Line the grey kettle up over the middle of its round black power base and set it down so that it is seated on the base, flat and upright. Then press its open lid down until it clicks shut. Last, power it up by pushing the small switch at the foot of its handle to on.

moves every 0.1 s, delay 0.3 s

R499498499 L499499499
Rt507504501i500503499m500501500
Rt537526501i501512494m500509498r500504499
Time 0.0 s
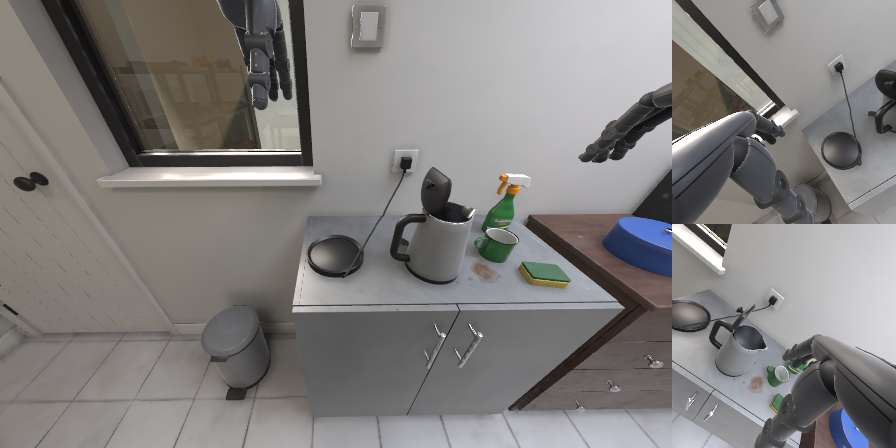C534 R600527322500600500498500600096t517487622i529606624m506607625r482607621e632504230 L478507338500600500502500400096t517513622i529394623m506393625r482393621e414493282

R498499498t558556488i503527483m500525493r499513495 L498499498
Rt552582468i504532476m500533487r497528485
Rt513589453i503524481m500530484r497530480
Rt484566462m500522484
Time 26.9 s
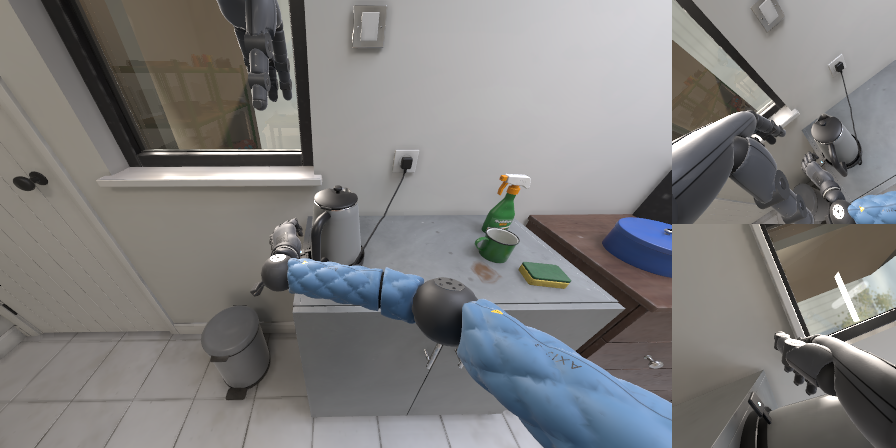C534 R469604376528570566456449574000t565593582i527580602m506577609r485573604e541573300 L478508338500600500502500400096t517513622i529394623m506393625r482393621e414493282

R486471465e489491500
R485471465
R487473468e486486499
R492482480e491487500
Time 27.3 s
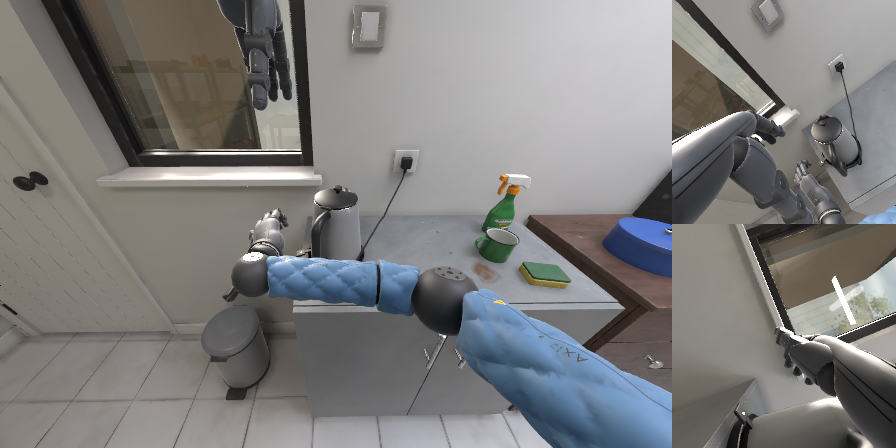C534 R463591362528570566456449574000t567595580i527581604m506584611r484579605e538568301 L478507338500600500502500400096t517513622i529394623m506393625r482393621e415493282

R499493493
R501499498
hold
R501499499
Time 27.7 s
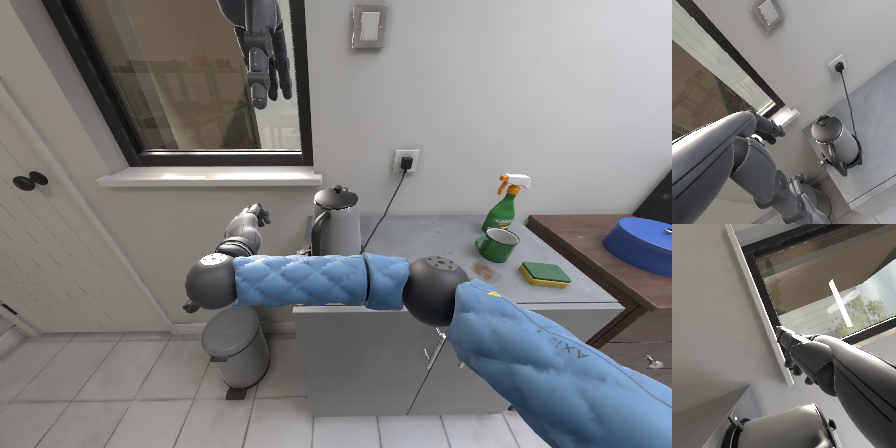C534 R458582352528570566456449574000t567595579i527581604m506584611r484579605e534563301 L478507338500600500502500400096t517513622i529394623m506393625r482393621e415493282

hold
hold
R502499499
hold
hold
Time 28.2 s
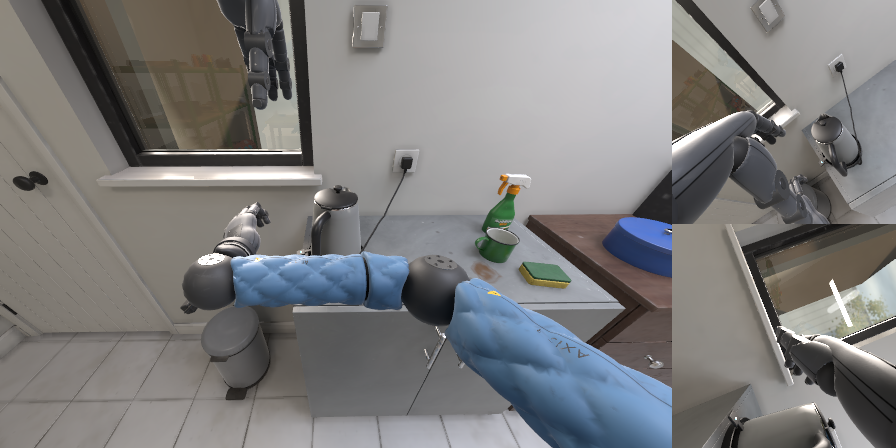C534 R458582352528570565456449574000t567595579i527581604m506584611r484579605e534563301 L478507338500600500502500400096t517513622i529394623m506393625r482393621e415493282

hold
hold
hold
hold
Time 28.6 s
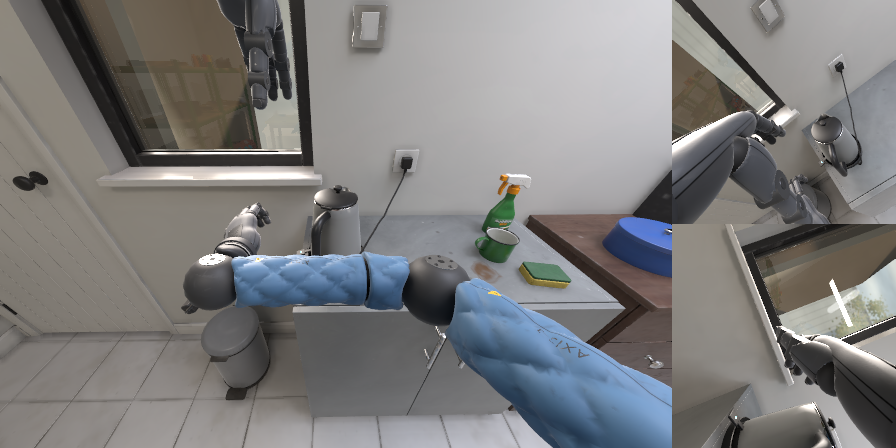C534 R458582352528570565456449574000t567595579i527581604m506584611r484579605e535563301 L478507338500600500502500400096t517513622i529394623m506393625r482393621e415493282

hold
hold
hold
hold
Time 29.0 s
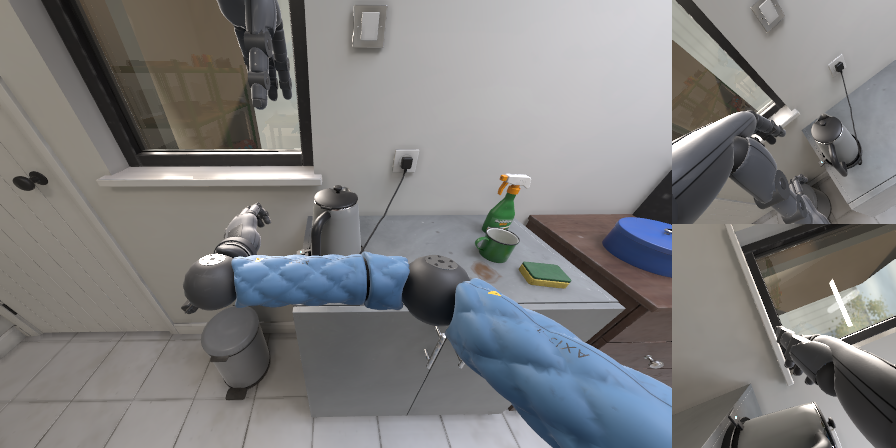C534 R458582352528570565456449574000t567595579i527581604m506584611r484579605e535563301 L478507338500600500502500400096t517513622i529394623m506393625r482393621e415493282

done
